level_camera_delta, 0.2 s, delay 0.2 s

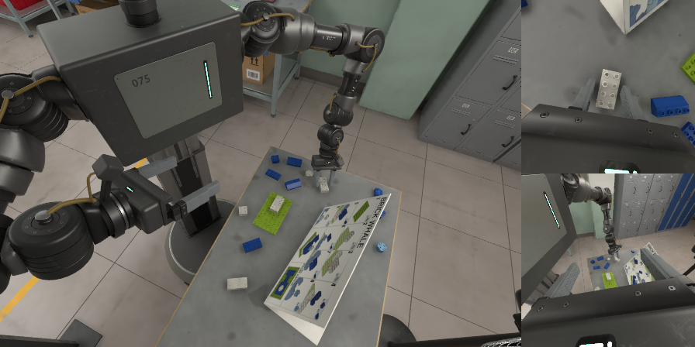R -116 386 266, 63 31 71, 77 -22 -60, 110. L 282 893 583, 2 90 -44, -100 0 -6, 46. Base. Camera 1715, 2 82 57, 100 -3 0

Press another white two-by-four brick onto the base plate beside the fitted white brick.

R500500500 L500500500500500500454 B500500500
